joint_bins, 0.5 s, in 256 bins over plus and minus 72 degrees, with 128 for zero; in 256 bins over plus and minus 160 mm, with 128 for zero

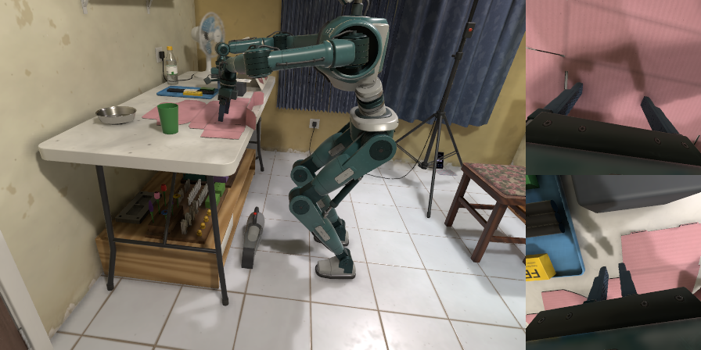R joints 83 30 -90 56 87 -83 109, 604 -248 778, 1 1 -100, -99 -14 -1, 20. L joints 82 19 -96 82 75 -77 67, 524 56 756, 15 0 -99, 3 -100 0, 104. Torso joints 279. Base. Camera 202 1324 1153, 10 -88 -47, -99 -13 4

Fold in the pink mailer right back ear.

123 116 129 108 127 133 116 46 128 128 128 127 128 128 128 241 128 128 128 128
